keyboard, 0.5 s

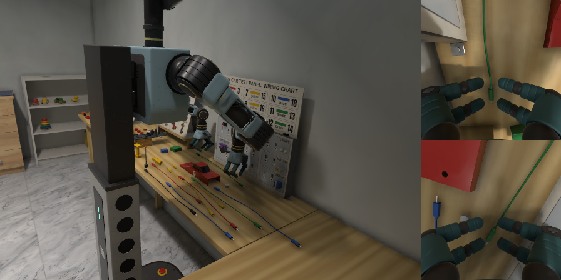R 138 559 1163, -3 100 2, 58 0 81, 19, tips 19 -18 109, 19 17 109, -19 17 109, -19 -17 109. L -25 561 1477, 2 100 -3, -85 0 -53, 18, tips 19 17 109, 19 -17 109, -19 -17 109, -19 17 109. Base. Camera 593, 2 31 95, 100 -5 0

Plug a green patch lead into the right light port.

R> d5 f1 w4 e11
